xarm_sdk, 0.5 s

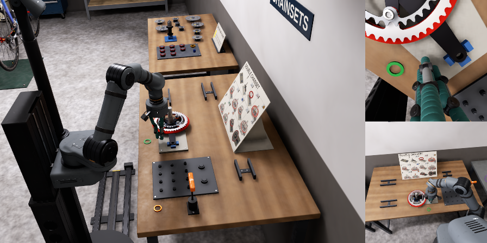R 399 206 50, 0 1 -100, 100 2 0, 12. Base. Camera 455 -1169 1070, 3 82 -57, 100 -8 -5
arm.set_servo_cartesian([398.6, 206.3, 49.9, -179.9, -0.3, 91.1])
arm.set_gripper_position(81)
base.move(0.0, 0.0, 0.0)

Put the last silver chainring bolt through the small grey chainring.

arm.set_servo_cartesian([435.3, 274.2, 129.7, -180.1, -0.2, 121.1])
arm.set_gripper_position(57)
